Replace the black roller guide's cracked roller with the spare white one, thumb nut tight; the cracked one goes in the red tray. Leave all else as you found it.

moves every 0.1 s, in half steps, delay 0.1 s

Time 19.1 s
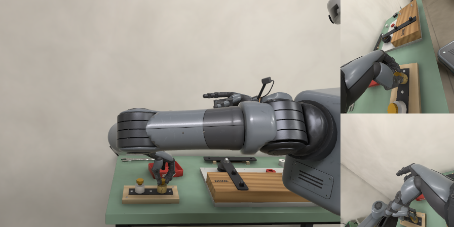C513 R536544505403516482482499598071t517487622i529605624m506544575r487540567e655595500 L498618498500600498426499433013t519467622i525440623m506435624r486457557e484540404

R497500500 L496496504504422499500t506455472
L494496503503442500500
L493496501501468499500
L493496501501488499500t505456473
hold
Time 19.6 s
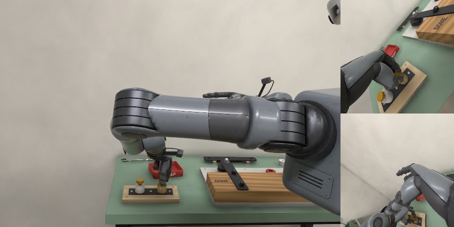C513 R536544505403516483482499598071t517487622i529605624m506544575r487540567e654595500 L498618499501600499480500402012t520467622i525440623m506435624r486457557e484529398

hold
L492494500500514503500t503465482i499516493m500520490
L493494501500532503500t500487496i500506498m500507497
L492494500501552501500t500501500i500499500m500499500
R499500499 L492496500501568501500t500501500
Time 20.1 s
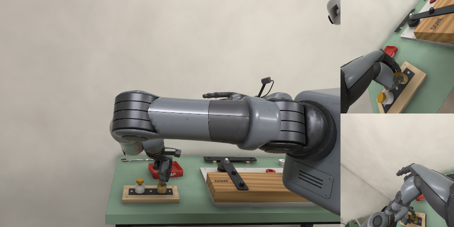C513 R536544505403516482482499598071t517487622i529605624m506544575r487540567e654595500 L498618499500600499470499405013t521467622i525439623m506435624r486457557e484532398

L493498501501586501500t499502500i500499500m500499500
L494500500499600501500t499502500i500500499m500499500
L496500501499606501500t498507500i500497500m500495500r500501502
L497500503499608501500t498508500i501494500m500494499r500501505
R501500501 L500500503499608501500t497506501i501493501m500496500r500503507
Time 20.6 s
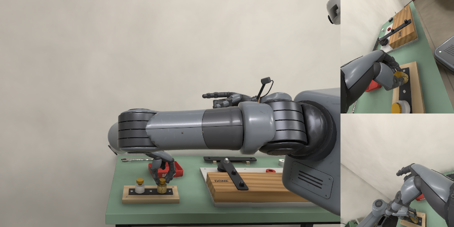C513 R536544505403516482482499598071t517487622i529605624m506544575r487540567e654595500 L497618499500600500406500467024t520473623i525433624m506430624r486458558e486544416

L501500501499608501500m500500501r500502507
L501500501500608503500i500500501m500503501
L500498503500608503500t499499500i500502500m500503500r500500503
L501498501497608503500
R500500497 L500500500497608503500e536474561
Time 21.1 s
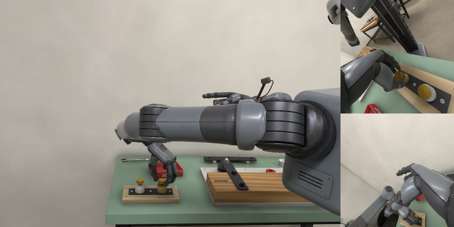C513 R536544505403516483482499598071t517487622i529605624m506544575r487540567e654595500 L497618499501600501423500563031t517477624i526429625m506430625r487460566e496544440

L500500500499608504500
L501498501499608504500
L503500500499608504500
L503500500500606503500
L501500501499606501500
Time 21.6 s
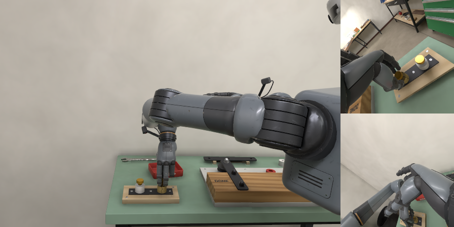C513 R536544505403516482482499598071t517487622i529605624m506544575r487540567e655595499 L497618500500600501515499599030t517476624i526430625m506430625r487460566e499534446

L501498501499604501500t500498500i500502500m500503500
L503498500500600503500t500496500i500505500m500505500
L503498500500592503500t500496500m500505500
L501500499499576501500t500496500i500505500m500505500
L501500499500552500500t500496500i500499500
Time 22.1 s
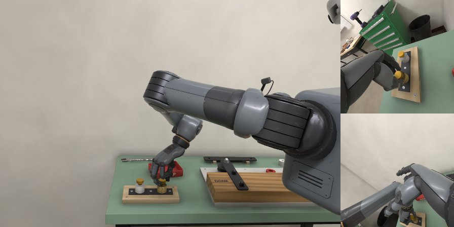C513 R536544504403516482482499598071t517487622i529605624m506544575r487540567e655595500 L497618500500600500589500546022t517473624i525433625m506434625r487460566e495523439

L503500500500512500500t500496499i500503499m500502499
L501500501500476500500t503475491i499514496m500511495r500500498e509502514
L499500501500450500500t506457477i498524490m500521488r500500497
L499498501501432499500t508452471i498527488m500524486
L497498500501414499500t508454472i498527488m500524487r500500497
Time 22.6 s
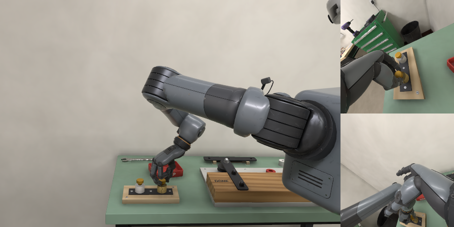C513 R536544505403516482482499598071t517487622i529605624m506544575r487540567e655595500 L497618500500600500583500556015t516469623i525436624m506437624r487460564e497525442

L499498499500398497500t508456475i498526489m500523488r500500497
L499498499500394497500t508460479i498522491m500521490
L499498499500394497500t507466484i498519493m500517492r500500497
L499498496501394499500t506472488i499515495m500514494
L499498496501394499500t505479493i499512497m500511496r500499497
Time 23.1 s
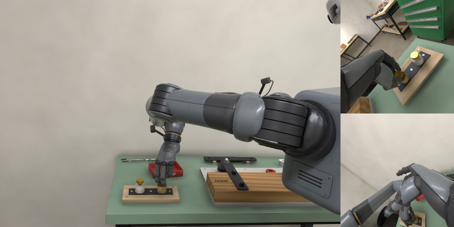C513 R536544505403516482482499598071t517487622i529605624m506544575r487540567e655595500 L497618500500600500501500600015t515469623i525436624m506437624r487460560e500537446

L499498496501394499500t504486496i499508498m500507498r500499497
L499498496501394499500t503489497i499507498m500506498
L499498496501394499500t503492498i500505499m500504499r500499499
L499498496501394499500r500498499
L499498496501394499500t503486496i499507498m500506498r500499500
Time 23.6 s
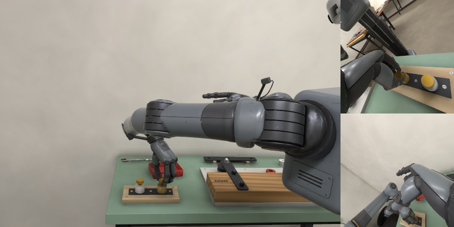C513 R536544505403516482482499598071t517487622i529605624m506544575r487540567e655595500 L497618500500600500421500562017t517471623i525436624m506438624r487459557e495544438

L499498496501394499500t503478493i499511497m500509496
L499498496501394499500t503477492i499512496m500510495
L500498494503394497500t504476492i499513496m500512495e471480393
L500498494504394499500t504477492
L501496496503394500500t504478492
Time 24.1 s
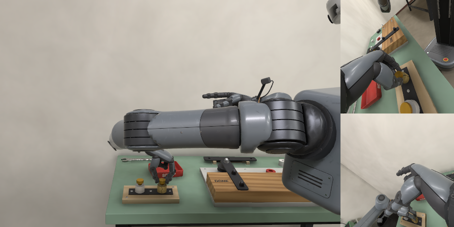C513 R536544505403516482482499598071t517487622i529605624m506544575r487540567e655594499 L497618499500600499410500456016t516469623i525436625m506437625r486457557e485542409

L501496496503400500500t504479493m500511495
L503498497503408500500t503485496i499509498m500508497
L503496497503424500500t501495499i500503499m500503499
L504496499503448500500t499500500i500499500m500499500
L504498499501486501500t499501500m500499500
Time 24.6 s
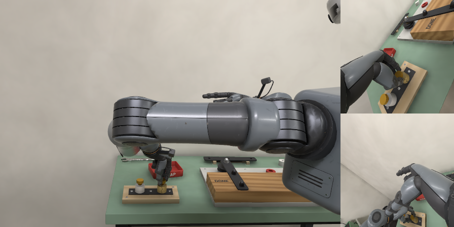C513 R536544505403516482482499598071t517487622i529605624m506544575r487540567e655594499 L497618499500600499468499405017t517470623i525435625m506437625r486457557e484533398

L501498499500522500500t500502500i500498500m500498500
L500500497500550500500t500502500i500498500m500498500
L500500497500568503500t500505499i500495499m500494499r500501502
L500500500500586503500t500504500r500501505
L499500501499600501500m500496499r500501505
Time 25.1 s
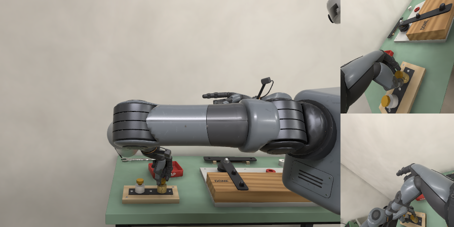C513 R536544504403516482482499598071t517487622i529605624m506544575r487540567e655595499 L497618499500600500447500415025t516473624i526431625m506432625r487458557e484537399

L500500503499606501500i500500501m500499500r500501506
L500500503499608501500r500501505
L500502500499608501500i500502500m500501500r500501504
L500500500500606503500
L500500503499606504500r500500501
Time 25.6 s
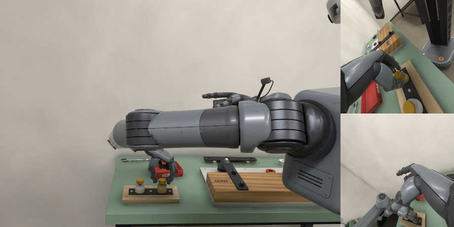C513 R536544505403516483482499598071t517487622i529605624m506544575r487540567e655595499 L497618499501600501400501508030t516476624i526430625m506429624r487460566e490545427

L500500503497608506500r500500501
L500500503499608504500
L499500501499608504500
L500500500500608506500
L500498500500608506500
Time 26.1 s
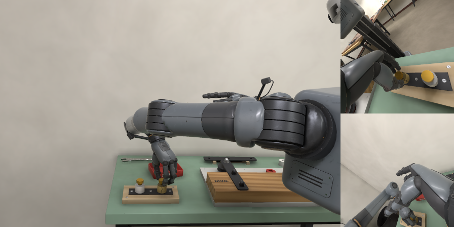C513 R536544505403516483482499598071t517487622i529605624m506544575r487540567e655595499 L497618499502600500446501584029t516476624i526430624m506430624r487460567e498543443

L499498501500606506500e507452515
L500500503500606506500
L500500500500606503500
L501498499499606501500t500497500i500502500m500502500
L501498499500602503500t500495500i500504500m500505500
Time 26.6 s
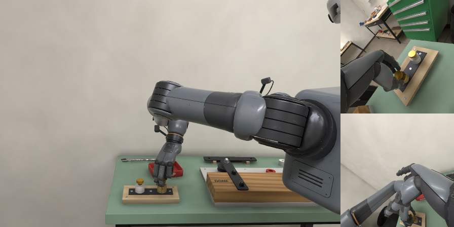C513 R536544505403516482482499598071t517487622i529605624m506544575r487540567e655594499 L497618500500600500552500585029t516476624i526430624m506430624r487460567e498528444

L503498500500592503500t500495500
L503498500499574501500t500495500i500504500m500505500
L500500500500554500500t500499500i500499500m500499500
L500500500500528500500t502479493i499511497m500509496r500500498
L500500500500508500500t506459479i498521492m500519490r500500497
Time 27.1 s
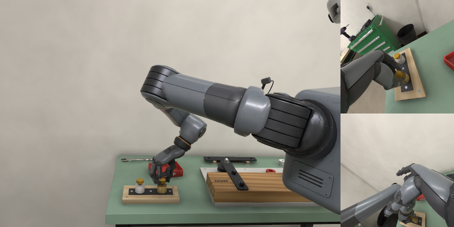C513 R536544504403516482482499598071t517487622i529605624m506544575r487540567e655594499 L497618499500600500595500530021t517471624i525433625m506434624r487460567e495521438

L500500500t509450467i498528487m500525486
Lt508452469r500500497
L499498499500496500500i498528488m500525488r500500497
L497498500500484500500t508455473i498527489m500523489
L497498500500468500500t508460477i498523491m500520490r500500497
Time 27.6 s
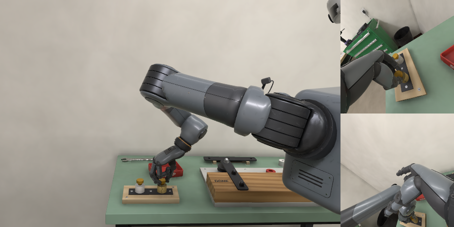C513 R536544505403516482482499598071t517487622i529605624m506544575r487540567e655594499 L497618500500600500595500530015t515467623i525435624m506436623r487460562e495521438

L497498500501448499500t507465483i498519493m500517492
L497498500501432499500t507471487i499516495m500514494r500500497
L497500500500414497500t506478492i499512497m500511496r500499497
L497500500500400497500t505485495i499508498m500507498
L496500499501394499500t503490497i499506498m500505498r500499498
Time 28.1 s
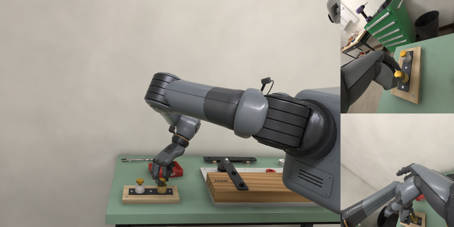C513 R536544505403516483482499598071t517487622i529605624m506544575r487540567e655594499 L497618500500600500566500575016t516468623i525435624m506436624r487460558e498528444

L497500497501392499500r500499499
L497500497500392497500t502486496i499508498m500506498r500498499
L497500497500392497500t504476491i499512496m500509496r500499500
L497498497501392499500t506464483i499518494m500515493
L497498497501392499500t507460480i498520493m500517492
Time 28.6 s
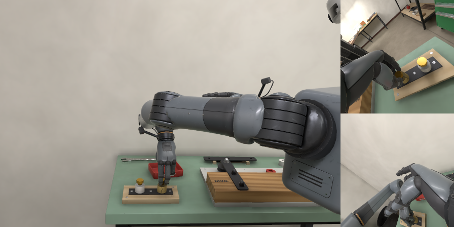C513 R536544505403516482482499598071t517487622i529605624m506544575r487540567e655594499 L497618500500600500462500593016t516470623i525436624m506437623r486457556e499541444

L499498496500392497500t507460480i498521492m500518492
L499498496500392497500
L500498494501392499500t506464483i498519493m500516493e455502417
L500498494501392499500t505469486i499516494m500514494
L500498494503392497500t505474491i499513496m500511496
